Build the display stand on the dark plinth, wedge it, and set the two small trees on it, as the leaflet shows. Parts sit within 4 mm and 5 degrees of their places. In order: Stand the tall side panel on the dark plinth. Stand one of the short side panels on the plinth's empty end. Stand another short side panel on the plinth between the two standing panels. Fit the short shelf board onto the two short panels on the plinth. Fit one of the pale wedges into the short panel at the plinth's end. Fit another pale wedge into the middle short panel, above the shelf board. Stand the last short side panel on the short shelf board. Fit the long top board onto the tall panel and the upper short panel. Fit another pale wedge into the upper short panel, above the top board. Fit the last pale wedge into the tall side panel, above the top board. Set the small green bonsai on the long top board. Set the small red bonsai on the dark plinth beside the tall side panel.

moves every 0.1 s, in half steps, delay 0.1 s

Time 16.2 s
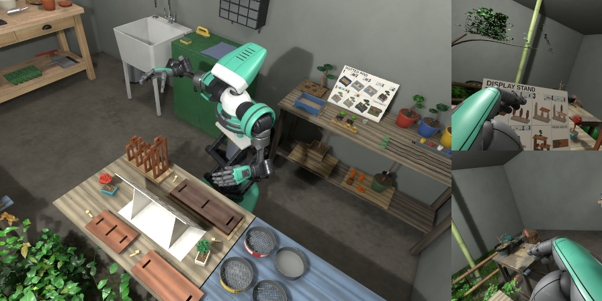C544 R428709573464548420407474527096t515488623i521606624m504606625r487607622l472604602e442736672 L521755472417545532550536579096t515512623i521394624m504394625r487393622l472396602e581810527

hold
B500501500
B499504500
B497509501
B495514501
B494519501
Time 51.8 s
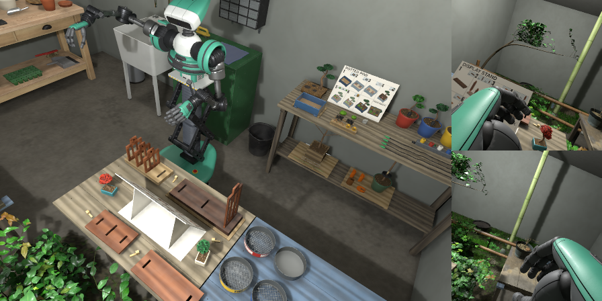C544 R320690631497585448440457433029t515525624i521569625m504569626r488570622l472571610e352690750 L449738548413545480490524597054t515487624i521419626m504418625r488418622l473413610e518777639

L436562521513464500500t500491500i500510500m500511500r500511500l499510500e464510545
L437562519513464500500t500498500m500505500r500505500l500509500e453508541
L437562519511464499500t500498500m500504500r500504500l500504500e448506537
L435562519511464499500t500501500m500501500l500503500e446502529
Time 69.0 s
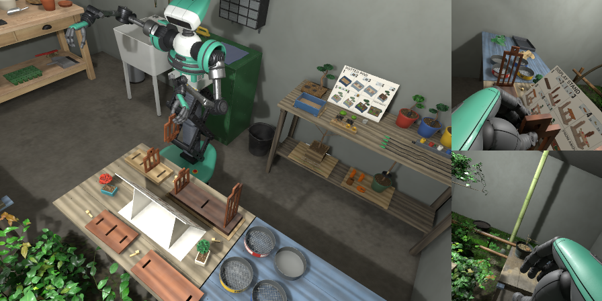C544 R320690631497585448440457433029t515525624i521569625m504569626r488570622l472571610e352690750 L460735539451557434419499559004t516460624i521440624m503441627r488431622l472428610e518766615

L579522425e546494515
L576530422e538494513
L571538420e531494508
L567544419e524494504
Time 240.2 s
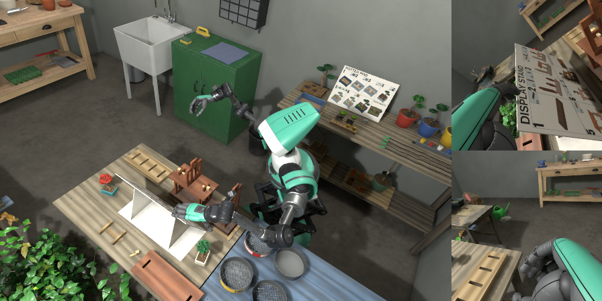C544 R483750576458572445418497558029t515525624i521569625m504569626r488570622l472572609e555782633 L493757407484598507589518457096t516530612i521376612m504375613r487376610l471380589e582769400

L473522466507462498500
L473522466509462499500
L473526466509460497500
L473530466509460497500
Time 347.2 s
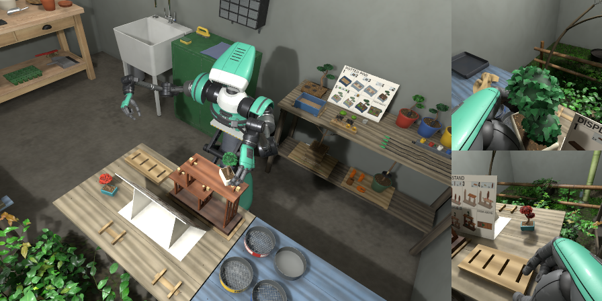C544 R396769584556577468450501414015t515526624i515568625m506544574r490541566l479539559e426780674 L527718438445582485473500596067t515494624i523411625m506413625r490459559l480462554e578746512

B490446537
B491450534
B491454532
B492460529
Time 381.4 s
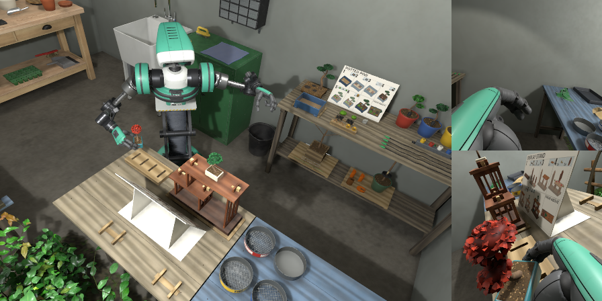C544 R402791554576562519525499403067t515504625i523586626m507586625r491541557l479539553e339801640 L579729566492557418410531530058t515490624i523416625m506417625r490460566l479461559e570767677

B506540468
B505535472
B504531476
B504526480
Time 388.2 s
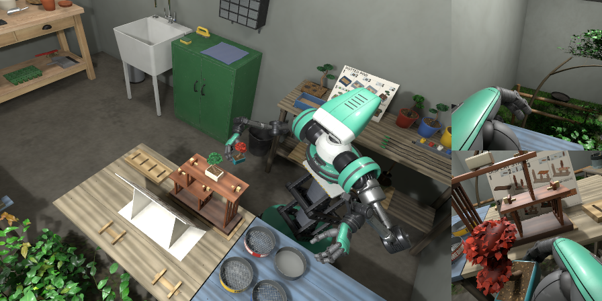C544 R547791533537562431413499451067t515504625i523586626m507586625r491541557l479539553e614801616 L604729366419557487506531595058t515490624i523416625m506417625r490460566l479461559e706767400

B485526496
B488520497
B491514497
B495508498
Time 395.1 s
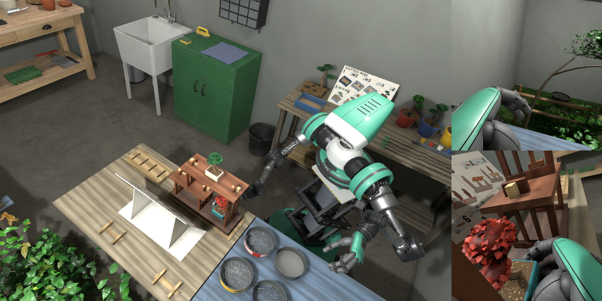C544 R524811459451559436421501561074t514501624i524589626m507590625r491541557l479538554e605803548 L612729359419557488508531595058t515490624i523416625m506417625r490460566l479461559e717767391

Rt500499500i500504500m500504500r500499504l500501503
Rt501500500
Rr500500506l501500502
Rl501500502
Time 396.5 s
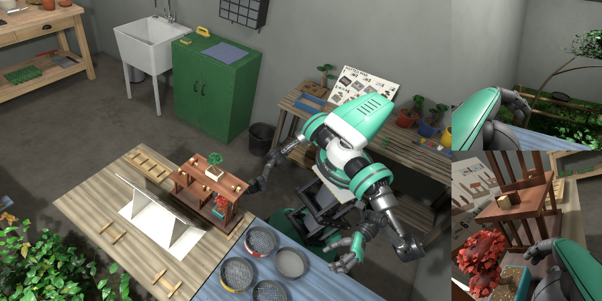C544 R528806464451559436421501561080t515499624i524594626m506594625r490540566l479539559e606805553 L612729359419557488508531595058t515490624i523416625m506417625r490460566l479461559e717767391

R537436552e497500541
R539424555e494496536
R541414556e490490530
R540408557e487486525
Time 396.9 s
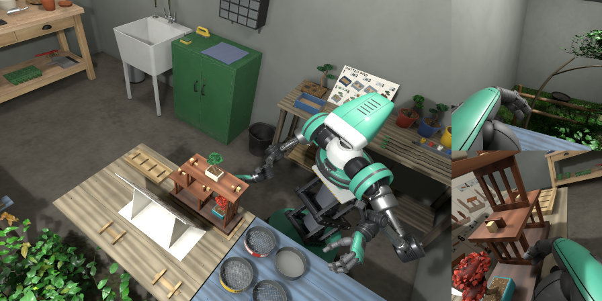C544 R536794475451559436421501561080t515499624i524594626m506594625r490540566l479539559e605805562 L612729359419557488508531595058t515490624i523416625m506417625r490460566l479461559e717767391

R541408556e486484518
R537416552e483484513
R533424547e483482507
R526438536
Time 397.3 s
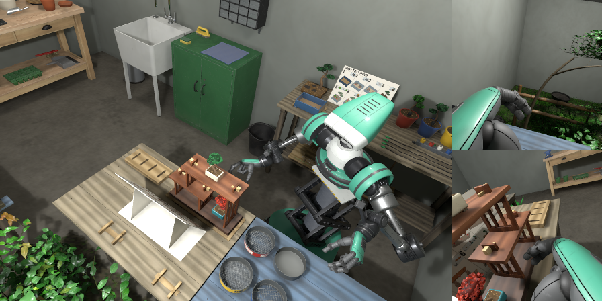C544 R544776486451559436421501561080t515499624i524594626m506594625r490540566l479539559e603802566 L612729359419557488508531595058t515490624i523416625m506417625r490460566l479461559e717767391

R520454528
R510474514
R503490505
hold
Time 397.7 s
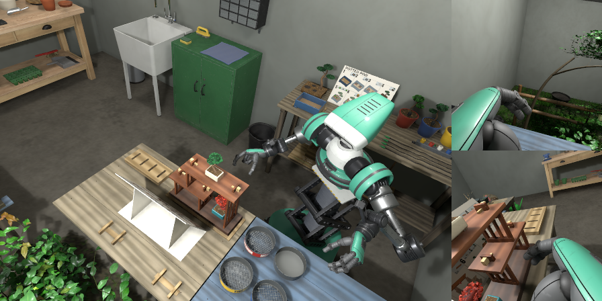C544 R548766492451559436421501561080t515499624i524594626m506594625r490540566l479539559e601800566 L612729359419557488508531595058t515490624i523416625m506417625r490460566l479461559e717767391

hold
hold
hold
hold
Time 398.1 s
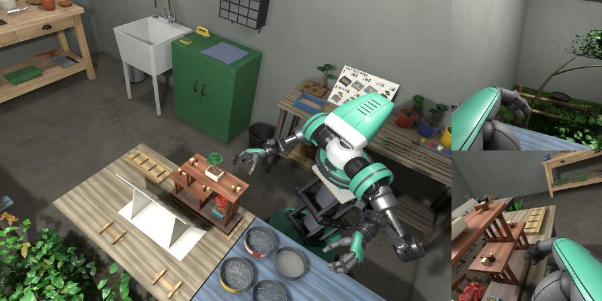C544 R548766492451559436421501561080t515499624i524594626m506594625r490540566l479539559e601799566 L612729359419557488508531595058t515490624i523416625m506417625r490460566l479461559e717767391

hold
hold
hold
hold
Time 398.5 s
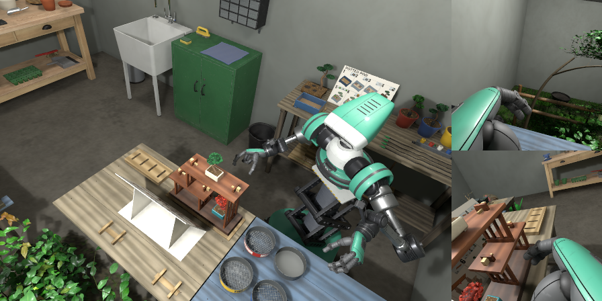C544 R548766492451559436421501561080t515499624i524594626m506594625r490540566l479539559e601799566 L612729359419557488508531595058t515490624i523416625m506417625r490460566l479461559e717767391

done
